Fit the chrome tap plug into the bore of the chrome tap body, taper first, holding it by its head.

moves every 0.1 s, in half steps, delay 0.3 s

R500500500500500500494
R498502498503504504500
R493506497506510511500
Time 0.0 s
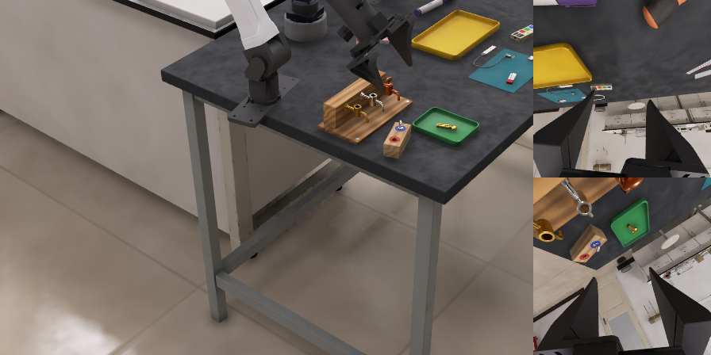C536 R547717615558576470574466557075 L615714751539584463583485554075

R491510496509516517500
R487512494513522524491
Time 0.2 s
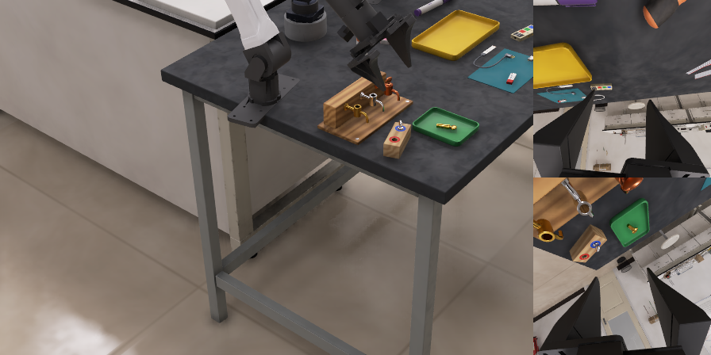C536 R547717615558576470574466557069 L615714751539584463583485554075

R488510490514528530500
R489504488517534533492
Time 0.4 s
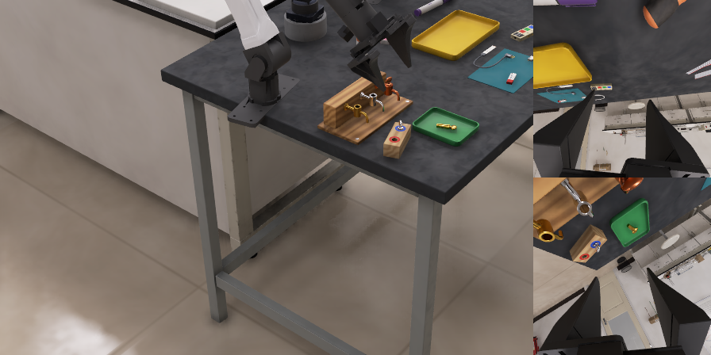C536 R547718615557576470575466557069 L615714751539584463583485554075

R491504483518538539500
R492506481521540543492
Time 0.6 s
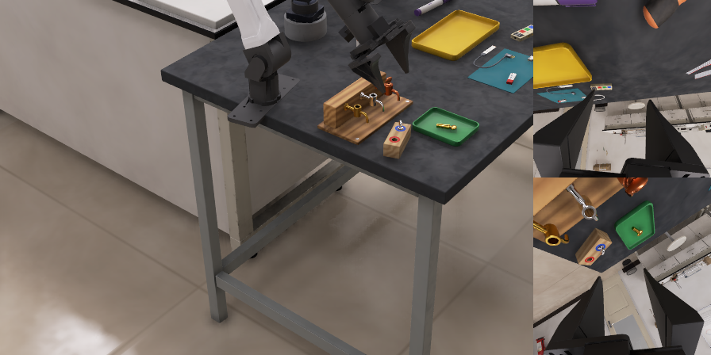C536 R546719615552580470579468553060 L615714751539584463583485554075

R490510482521542545500
R491512483523542546492
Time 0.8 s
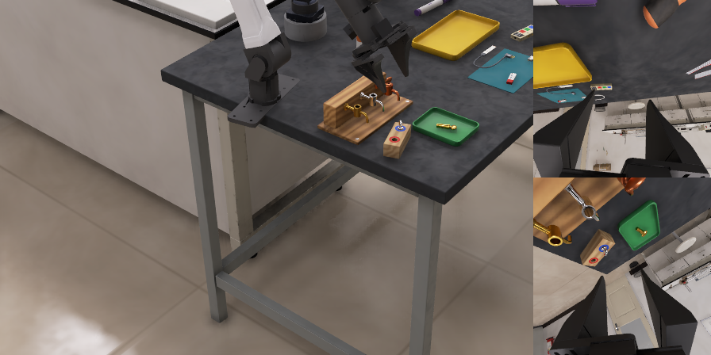C536 R546719614544585470584473546052 L615714751539584463583485554075

R489516484523544544500
R490520480521544545492
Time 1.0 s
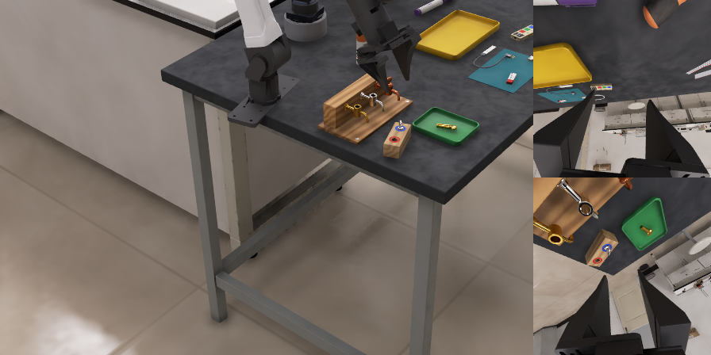C536 R547719612534589471590478538044 L615714751539584463583485554075

R493528477521544543500
R497538476518542539500
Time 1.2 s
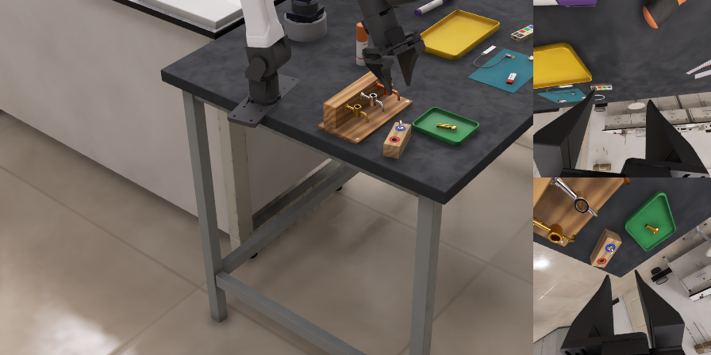C536 R547720611527592472593483532036 L615714751539584463583485554075

R500552478514534532500
R501564484511526524500
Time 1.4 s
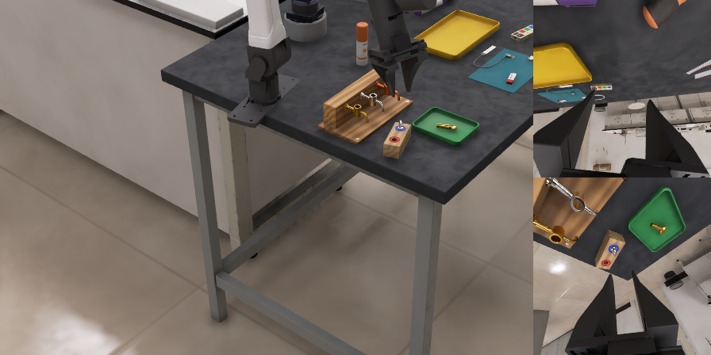C536 R547721609516595475597490524028 L615714751539584463583485554075

R498562490
R497550493
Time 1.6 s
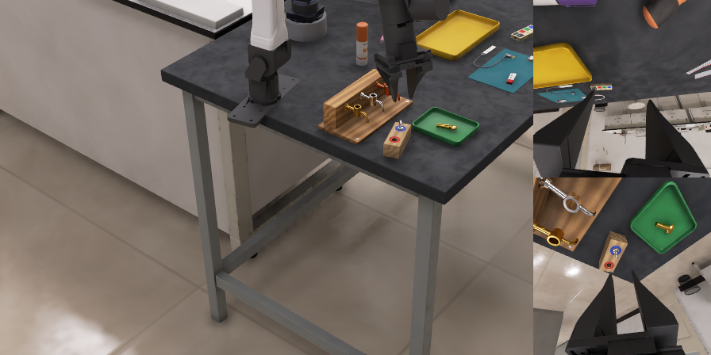C536 R548724607505598479599498514028 L615714751539584463583485554075

R498534492501508506500
hold
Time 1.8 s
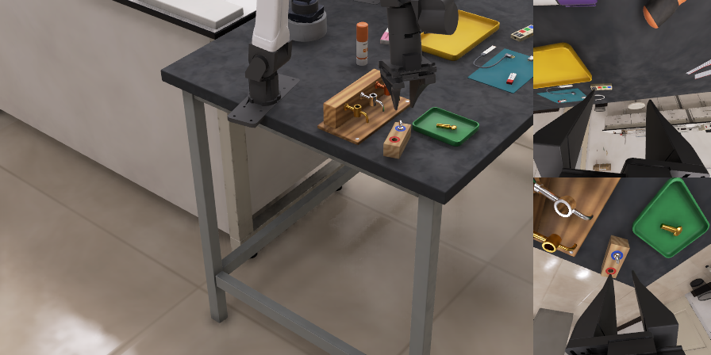C536 R548728607500598481599502511028 L615714751539584463583485554075

hold
R495520495
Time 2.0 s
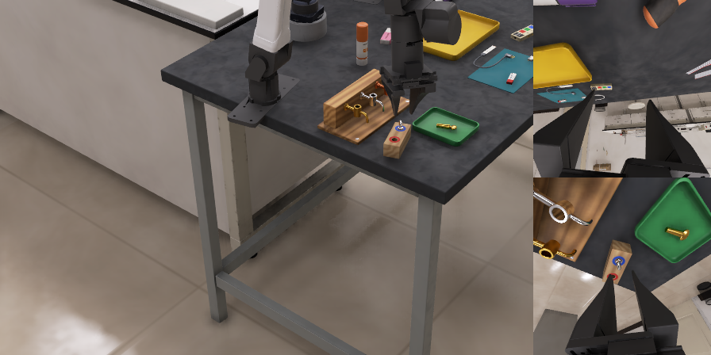C536 R548730607497598482600504509028 L615714751539584463583485554075

hold
R495522497500506502500
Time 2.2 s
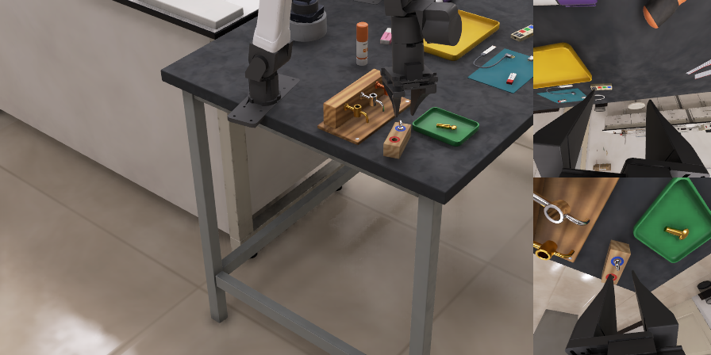C536 R548731607498598482600504508028 L615714751539584463583485554075

R495532497500510502500
R493540497500514502500
R489544498503514504500
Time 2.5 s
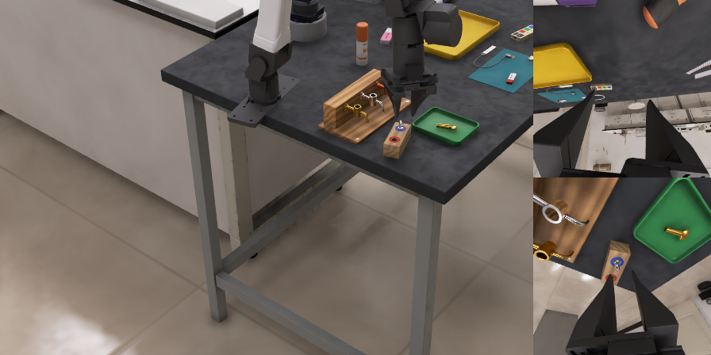C536 R548731607498598482600504508028 L615714751539584463583485554075

R489544498503514504500
R487540496503512504500
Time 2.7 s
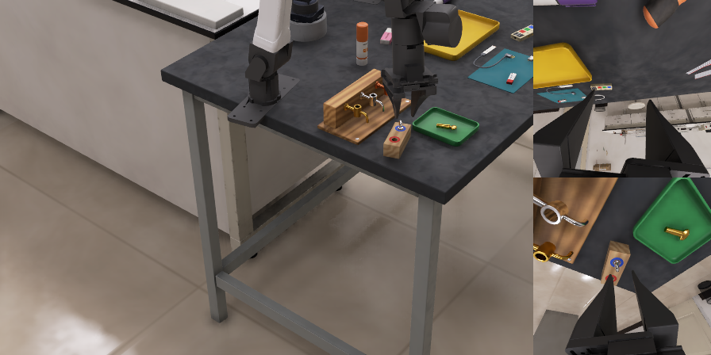C536 R548732607497598482600504507028 L615714751539584463583485554075

R489534498
hold
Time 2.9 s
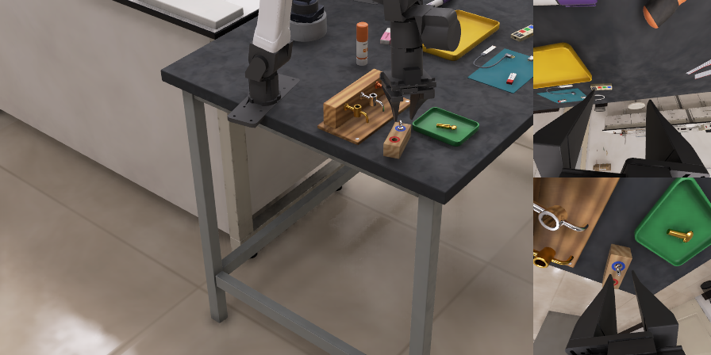C536 R548733607497598482600504505028 L615714751539584463583485554075

hold
R495518497500506502472
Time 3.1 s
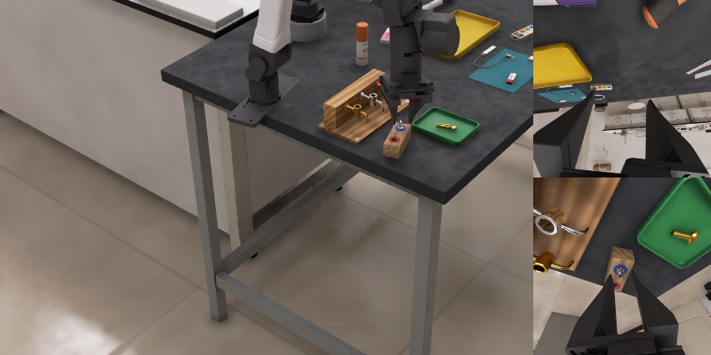C536 R547736607496598483600505503028 L615714751539584463583485554075

hold
hold
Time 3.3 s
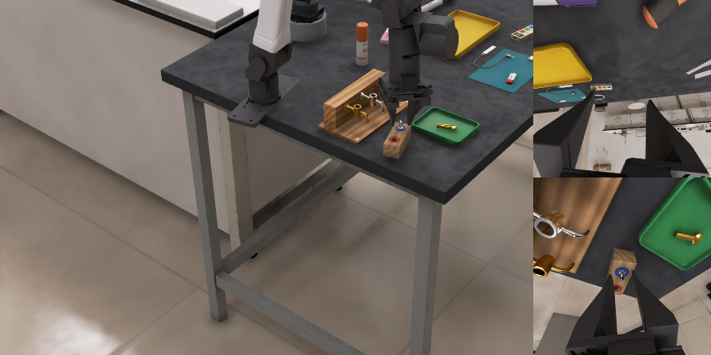C536 R547736607496598483600505503028 L615714751539584463583485554075

hold
hold
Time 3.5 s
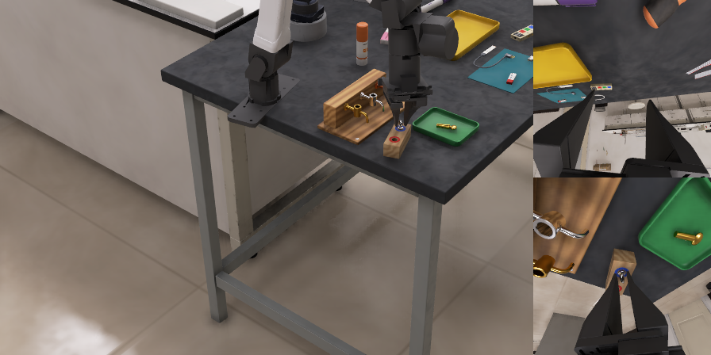C536 R547736607496598483600505502005 L615714751539584463583485554075

hold
R494488501502502502500
R493462505
R491444508504498501500
R490426510506492501500
R496408511506478497500
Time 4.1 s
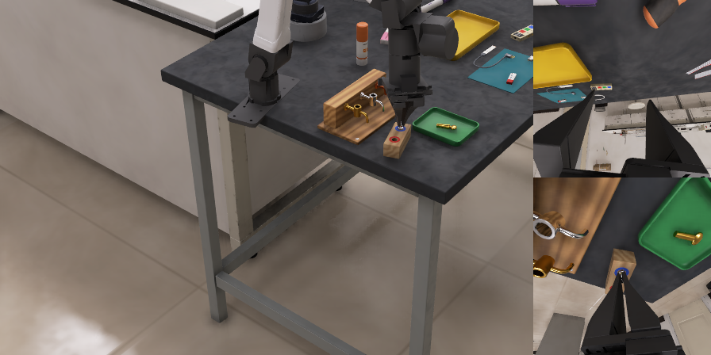C536 R547736607496598483600505502005 L615714751539584463583485554075

R499398515505464495500
R496394519505452493500
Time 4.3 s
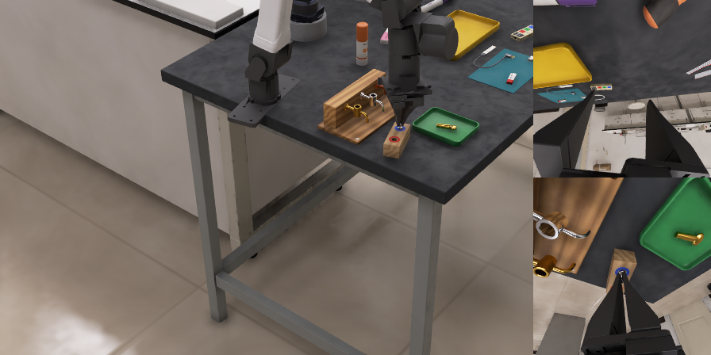C536 R546735608494599484600506502005 L615714751539584463583485554075

R491400526504442491500
R481418538505436493500
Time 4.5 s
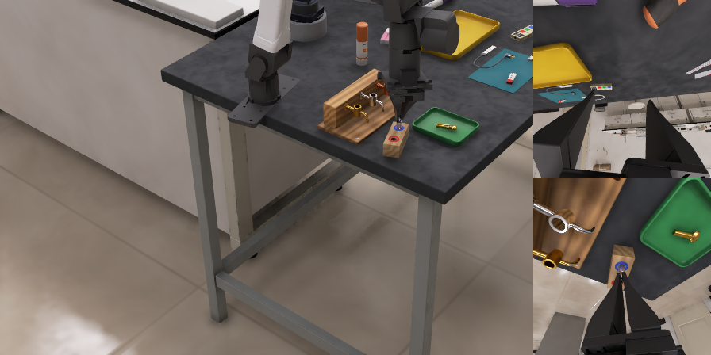C536 R546732608494599485600506504005 L615714751539584463583485554075

R473438550505432495500
R474456556505430493500
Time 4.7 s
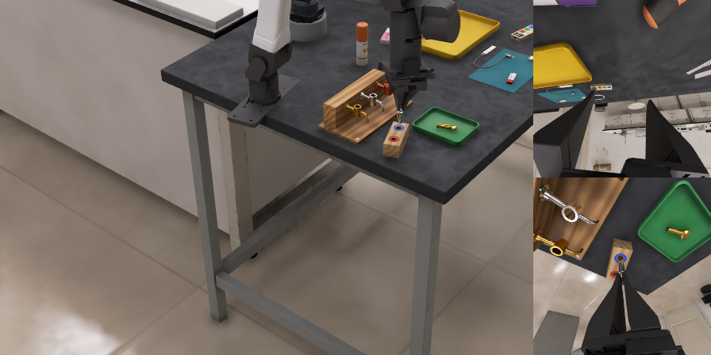C536 R547725608498599485599504513005 L615714751539584463583485554075

R480468557502430489500
R478480557502432489500
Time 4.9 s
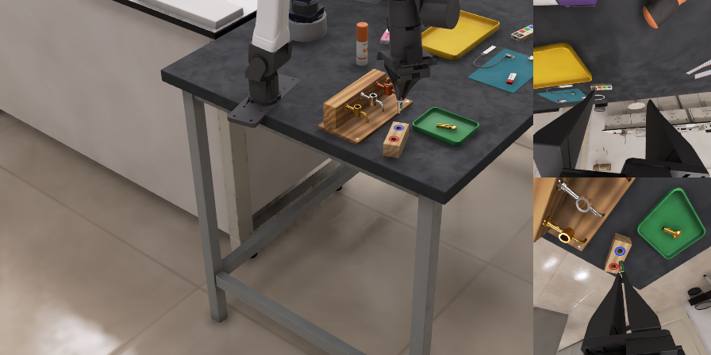C536 R546720609501599485597503524005 L615714751539584463583485554075

R471492561502432491500
R473496560502432491500
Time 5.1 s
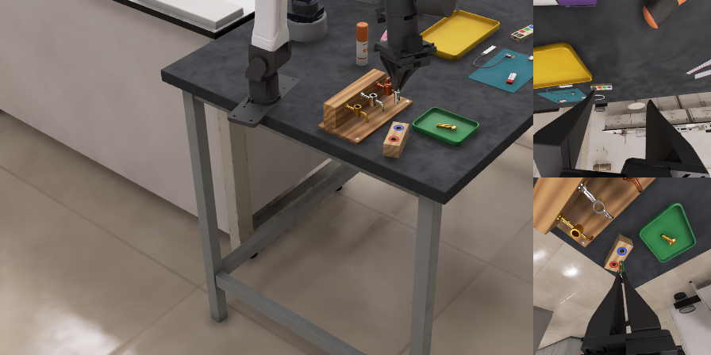C536 R545717612505599486593501537005 L615714751539584463583485554075

R475500560500432490500
R478504557500432490500
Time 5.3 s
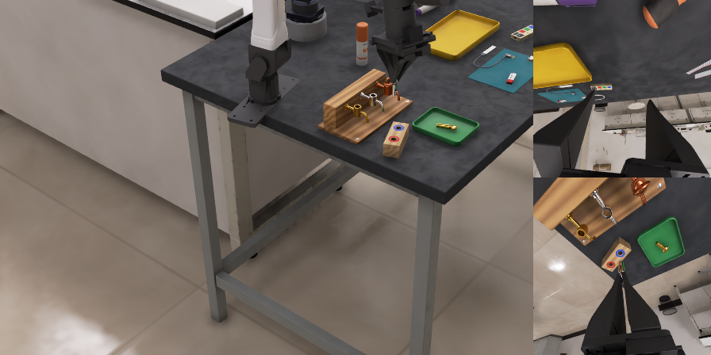C536 R544716615507599487589500546005 L615714751539584463583485554075

R482508554500436488500
R486516545500444490500
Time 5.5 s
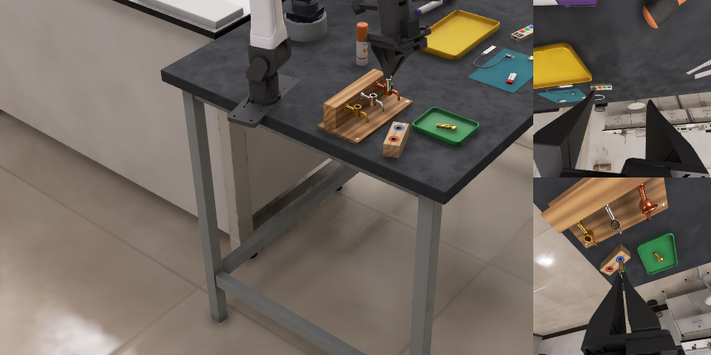C536 R541716620510599489580498560005 L615714751539584463583485554075

R490522534500456492500
R494526523
